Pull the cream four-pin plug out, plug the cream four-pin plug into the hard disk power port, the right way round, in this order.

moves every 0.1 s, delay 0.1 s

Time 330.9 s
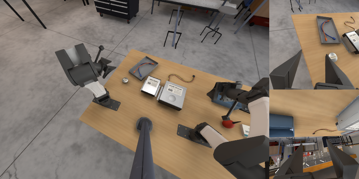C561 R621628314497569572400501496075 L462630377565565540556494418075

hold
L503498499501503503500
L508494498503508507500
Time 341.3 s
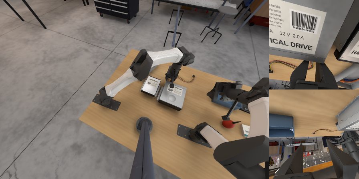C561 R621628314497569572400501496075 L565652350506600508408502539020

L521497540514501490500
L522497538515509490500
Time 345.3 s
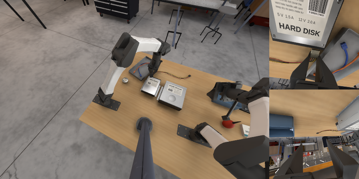C561 R621628314497569572400501496075 L536652369507599508410503543020

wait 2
L502494497
L502494495
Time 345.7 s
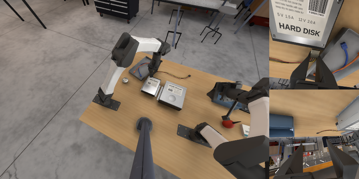C561 R621628314497569572400501496075 L536652369507599508410503543020

L502494495501500499500
L502494496
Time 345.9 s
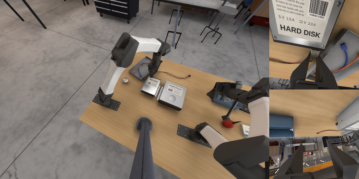C561 R621628314497569572400501496075 L536652368507599508410503543020

hold
L501494498
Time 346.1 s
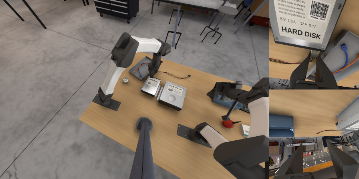C561 R621628314497569572400501496075 L537652368507599508410503543020

L501494498
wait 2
L500494497
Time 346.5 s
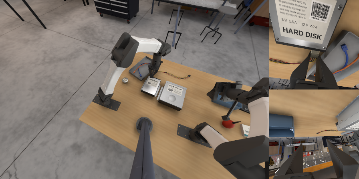C561 R621628314497569572400501496075 L537652368507599508410503543020

L499494495
L498495495
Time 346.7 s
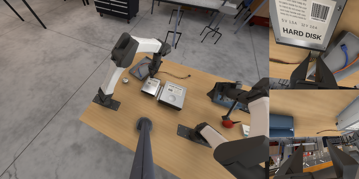C561 R621628314497569572400501496075 L536652367506599508410503543020

hold
L500495499
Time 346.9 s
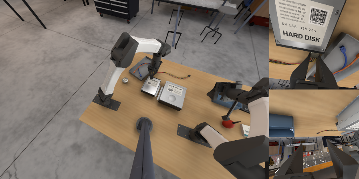C561 R621628314497569572400501496075 L536652366506600508410502543020

hold
hold
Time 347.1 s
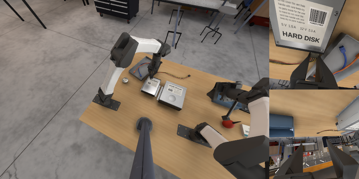C561 R621628314497569572400501496075 L535652366506600507410502543020

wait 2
L501494498
hold
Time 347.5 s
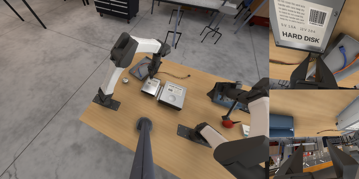C561 R621628314497569572400501496075 L535652366506600508410502543020

L501495498
L501495498
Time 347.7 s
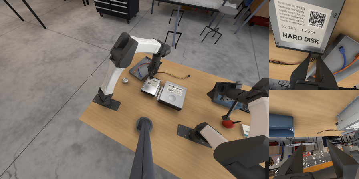C561 R621628314497569572400501496075 L535652366506600508410502543020

L500495497
hold
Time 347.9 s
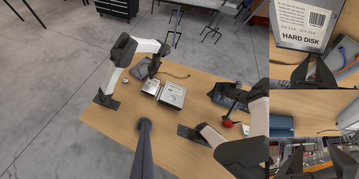C561 R621628314497569572400501496075 L535652365506599508410503543020

L500494497501499499500
hold
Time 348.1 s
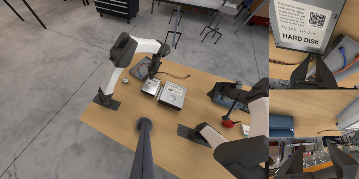C561 R621628314497569572400501496075 L535652365507599508409503542020

hold
L491495484496500503500
L483495471491501507500
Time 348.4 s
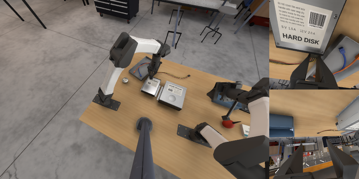C561 R621628314497569572400501496075 L535652365507599508409503542020

L478495465488502510500
L473494458485502512500
L467493450482502515500
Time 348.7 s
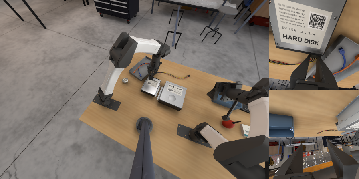C561 R621628314497569572400501496075 L534652364506600507409502542020

L462492442478503517500
L457490435475503519500
L452488428472503522500
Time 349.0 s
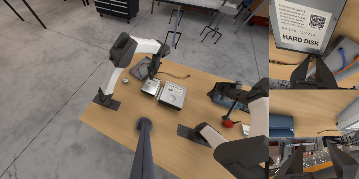C561 R621628314497569572400501496075 L534652364505600506409502542020

L447486422469503524500
L443484417466503526500
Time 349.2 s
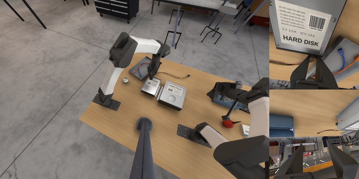C561 R621628314497569572400501496075 L534652363505600506409502542020

L442484416466503527500
L442483416
L442483416
hold
L442484415465502527500
L440483413465499528500
L439481411464496529500
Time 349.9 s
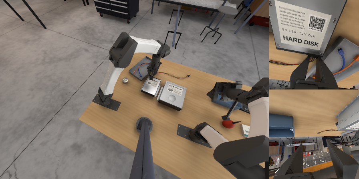C561 R621628314497569572400501496075 L534652363505600506409502542020

L438481410463502529500
L439481409462509527500
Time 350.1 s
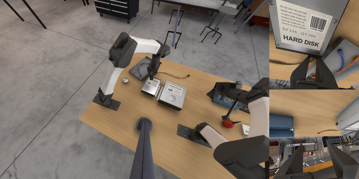C561 R621628314497569572400501496075 L533652363504600507408501539020

L438481409461515526500
L437481409461515527500
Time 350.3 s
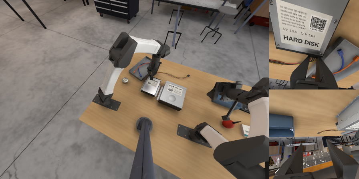C561 R621628314497569572400501496075 L534652363505600507410501543020

L437481410462506528500
L436481411463496530500
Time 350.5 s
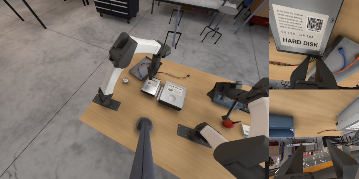C561 R621628314497569572400501496075 L534652363505600506412502548020

L437482412464489531500
L437482412464487531500
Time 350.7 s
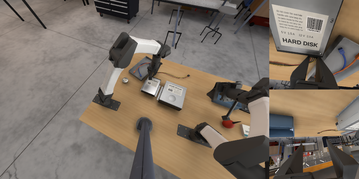C561 R621628314497569572400501496075 L534652363505600507411501545020

L438482411463497529500
L439482410461508527500
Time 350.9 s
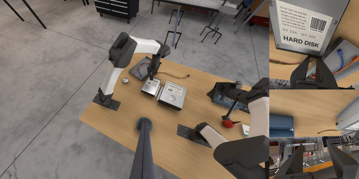C561 R621628314497569572400501496075 L533652363504600508407501537020

L438482409460516526500
L438481409460518526500
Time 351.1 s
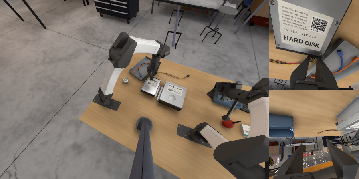C561 R621628314497569572400501496075 L533652363504600507408501539020

L438482410461509528500
L437482412463497530500
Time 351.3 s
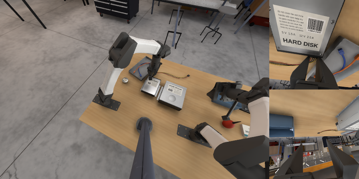C561 R621628314497569572400501496075 L534652362505600507412502548020

L437482412464489531500
L438482413464487531500
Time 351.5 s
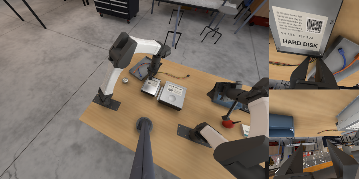C561 R621628314497569572400501496075 L534652362505600507411501545020

L439482412462497529500
L439482411461508527500
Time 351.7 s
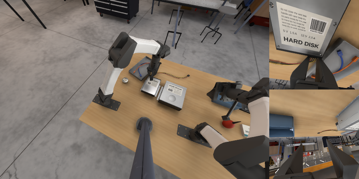C561 R621628314497569572400501496075 L533652362504600508407500538020

L439481410460515526500
L438481410460517526500
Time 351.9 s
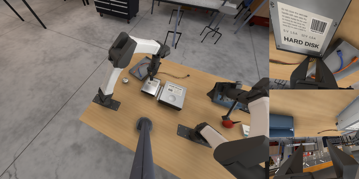C561 R621628314497569572400501496075 L533652362504600507409501542020

L438481411462508528500
L437481413463497530500
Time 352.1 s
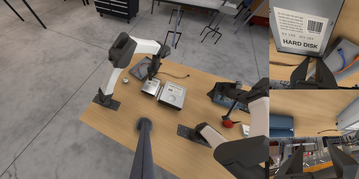C561 R621628314497569572400501496075 L533652362505600507412502547020

L438482413464489531500
L439482413464488531500
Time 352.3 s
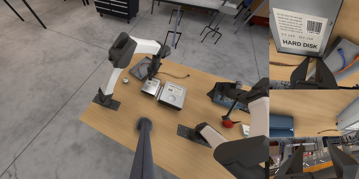C561 R621628314497569572400501496075 L533652362504600507410501543020

L439482412463497529500
L440481412462507527500
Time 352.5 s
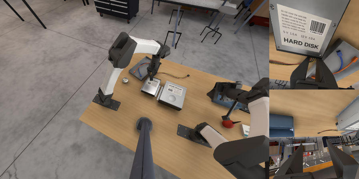C561 R621628314497569572400501496075 L533652362503600507407500538020

L439481411461515525500
L439481410461517525500
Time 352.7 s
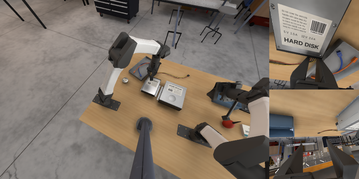C561 R621628314497569572400501496075 L533652362503600507408500540020

L438481412462508527500
L438482413463497529500
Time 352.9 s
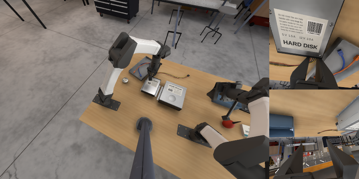C561 R621628314497569572400501496075 L533652361505600506412501547020

L438482413464490530500
L439482414465488530500
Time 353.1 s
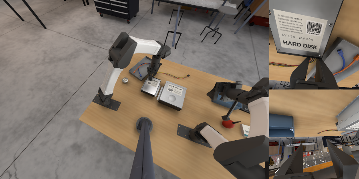C561 R621628314497569572400501496075 L533652361504600506411501545020

L439482413464495529500
L439482412462504528500
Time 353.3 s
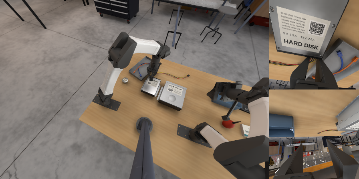C561 R621628314497569572400501496075 L533652362503600507408500538020

L439482412461510526500
L439481412461512526500
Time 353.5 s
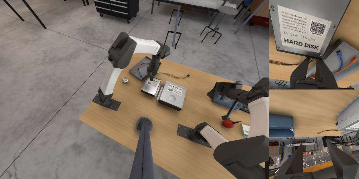C561 R621628314497569572400501496075 L533652361504600507408501540020

L438482413462504528500
L438482414464496530500
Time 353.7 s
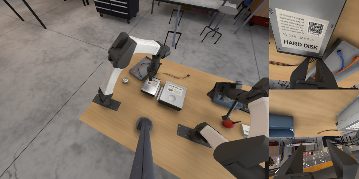C561 R621628314497569572400501496075 L533652361505600506410501544020

L439481413463499529500
L438481412462505528500
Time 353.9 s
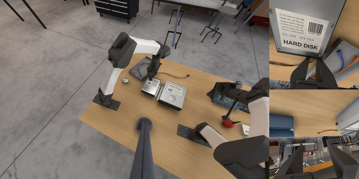C561 R621628314497569572400501496075 L533652361504600507409501542020

L438481412462505528500
L438482413463502528500
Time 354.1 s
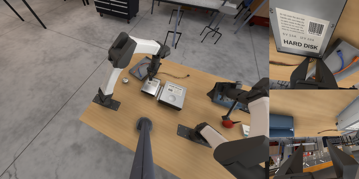C561 R621628314497569572400501496075 L533652361504600506410501543020

hold
hold
L445485422467502525500
L452488431471502522500
L459491441476502518500
L466493451480501515500
L473494461484501511500
L481495471489501508500
L488496481493500505500
L495496492497500501500
L502497503501500499500
L508498512504499497500
L510497513505499496500
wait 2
L506497505503500498510
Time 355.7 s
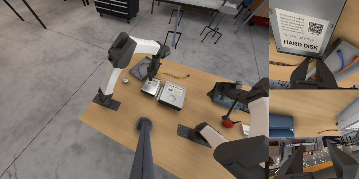C561 R621628314497569572400501496075 L534652363506599509409502542020

L503496500501500499520
L502496500500500499500
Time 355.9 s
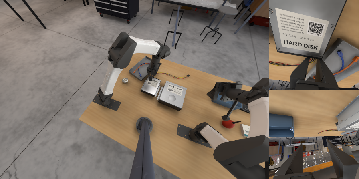C561 R621628314497569572400501496075 L534652363506599508409502542039

L502495501501500499505
L505487504504500497500
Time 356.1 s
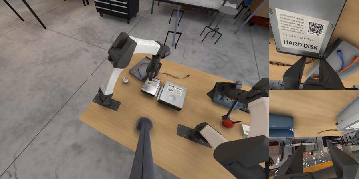C561 R621628314497569572400501496075 L534652362506600508409502542040

L508478507507499495500
L510466509510500493500
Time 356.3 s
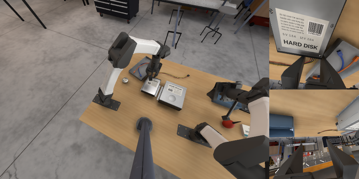C561 R621628314497569572400501496075 L534651363506599509409502542045

L511457511513500491500
L510449512516500490500
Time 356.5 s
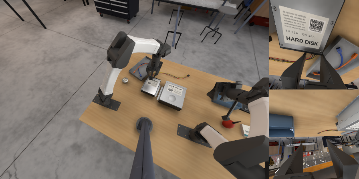C561 R621628314497569572400501496075 L535648364508599513409502542045

L508445512518500490500
L507447511518500490500
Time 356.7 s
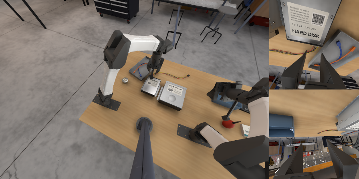C561 R621628314497569572400501496075 L536640366513597522409503542045

L506453509516500491500
L505463506512500493500
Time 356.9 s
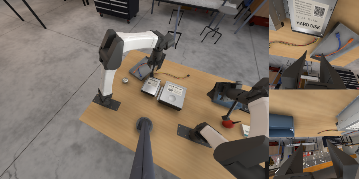C561 R621628314497569572400501496075 L537631368518593532410503543045

L504472504509501495500
L504481503
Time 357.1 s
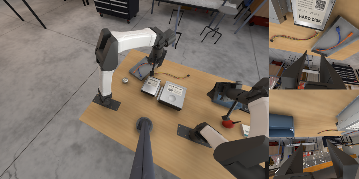C561 R621628314497569572400501496075 L537624369522589539410503543045

hold
hold
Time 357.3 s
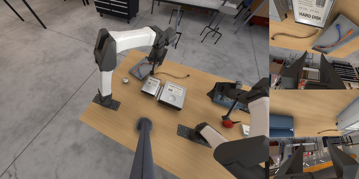C561 R621628314497569572400501496075 L537623369522589540410503543045

hold
hold
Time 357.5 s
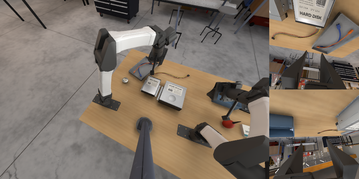C561 R621628314497569572400501496075 L537623369522589541410503543045

hold
hold
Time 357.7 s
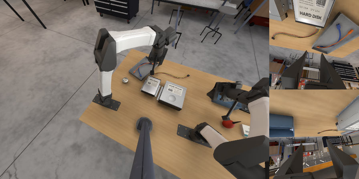C561 R621628314497569572400501496075 L537623369522589541410503543045

hold
hold
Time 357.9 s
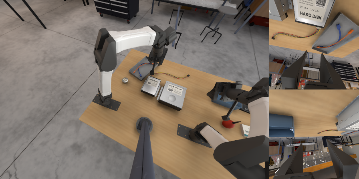C561 R621628314497569572400501496075 L537623369522589541410503543045

hold
hold
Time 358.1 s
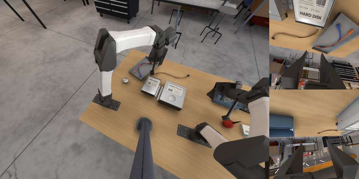C561 R621628314497569572400501496075 L537623369522589541410503543045

done
